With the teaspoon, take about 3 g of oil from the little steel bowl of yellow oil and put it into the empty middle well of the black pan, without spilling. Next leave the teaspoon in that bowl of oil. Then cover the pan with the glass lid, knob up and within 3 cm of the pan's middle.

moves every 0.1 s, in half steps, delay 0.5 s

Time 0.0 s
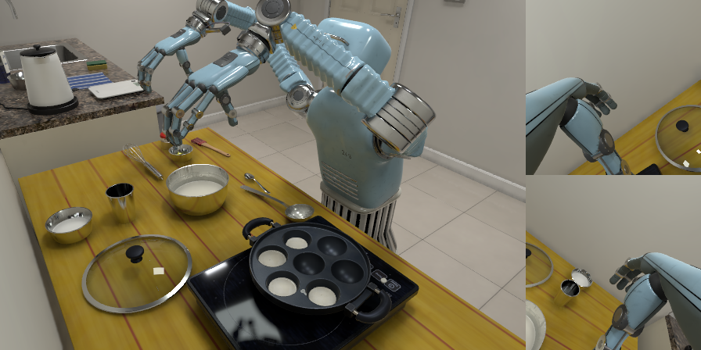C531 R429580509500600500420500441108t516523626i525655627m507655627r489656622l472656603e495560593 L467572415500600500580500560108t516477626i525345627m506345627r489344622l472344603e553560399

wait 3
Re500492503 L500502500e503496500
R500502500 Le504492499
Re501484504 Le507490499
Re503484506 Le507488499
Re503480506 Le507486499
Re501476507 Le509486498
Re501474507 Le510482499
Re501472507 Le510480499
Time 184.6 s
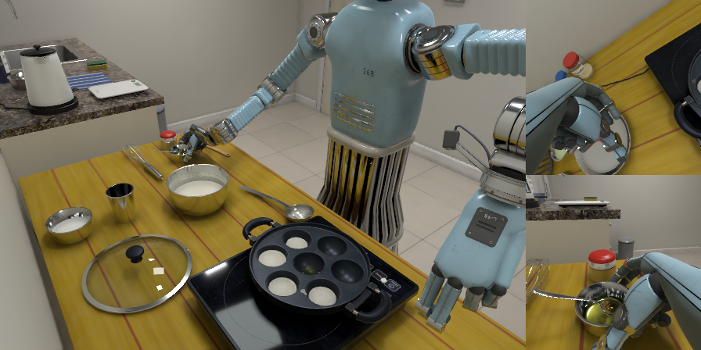C531 R422660557441578481471501596103t516529626i526649628m507649627r491563571l479561563e504608586 L563602342532588534561453564050t514441629i525374628m507374628r490437564l479438556e627532399

R507460502
R506450500500498500500
R503444497501496499500
R498438489503490497500
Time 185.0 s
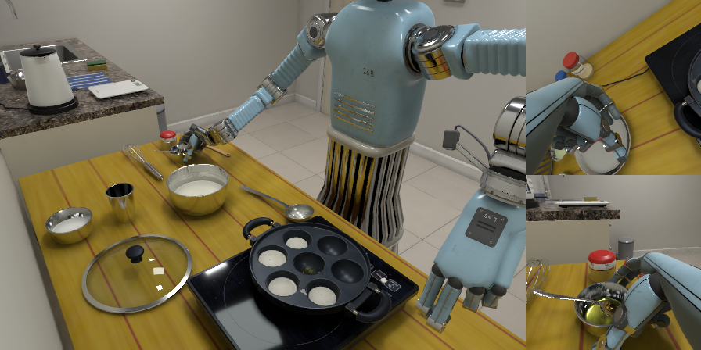C531 R422658557441579481471501596103t516529627i526649628m507649627r491563571l479561563e505609586 L563602342533588535561453564050t514441629i525374628m507374628r490437564l479438556e627532399

R491434478503486497500
R484432468502482496500e470470509
R480434461505476493500e466466507
R482446451507472493500e467472500
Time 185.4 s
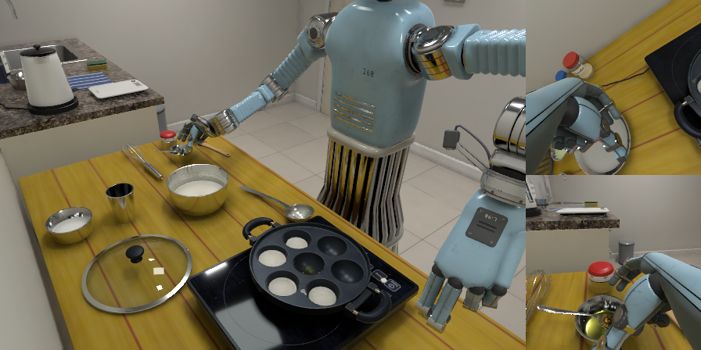C531 R423649557442579480469501595103t516529627i526649628m507649627r491563571l479561563e505607589 L563602342533588534561453564050t514441629i525374628m507374628r490437564l479438556e627532399

R487458444506470495500e469478496
R488468437506468495500e471482492
R489474432507466493500e472484485
R492478429507466493500e472484482
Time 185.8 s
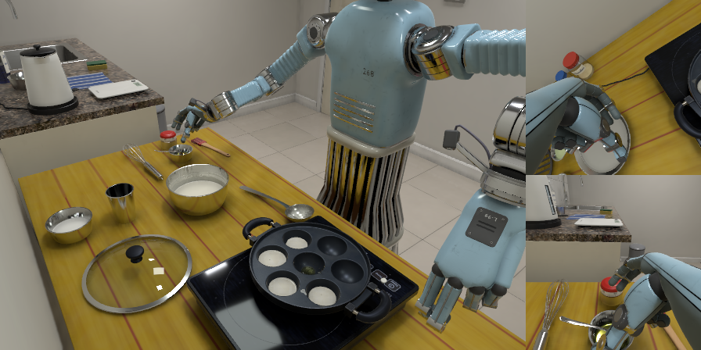C531 R420632548449582474453500589103t516529627i526649628m507649627r491563571l479561563e500601591 L563602342532588534561453564050t514441629i525374628m507374628r490437564l479438556e627532399

R492480429509466495500
R489480429509466495500
R490478427507466493500
R492478429507466493500
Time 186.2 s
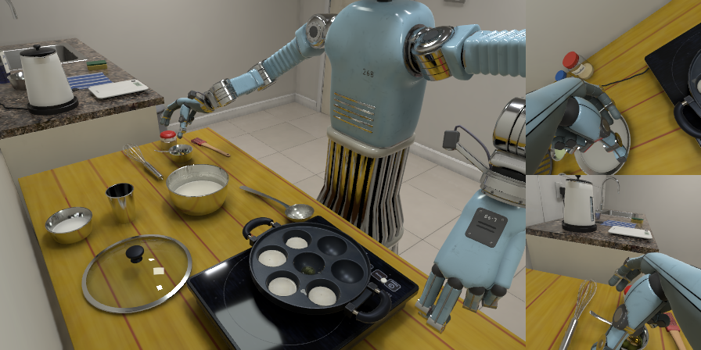C531 R418626536459586468436498577103t516529627i526649628m507649627r491563571l479561563e493597589 L563602342532588534561453564050t514441629i525374628m507374628r490437564l479438556e627532399

R490480427507466493500
R492482426507466493500e470480473
R493484422509466495500e470480470
R495488418510466496500
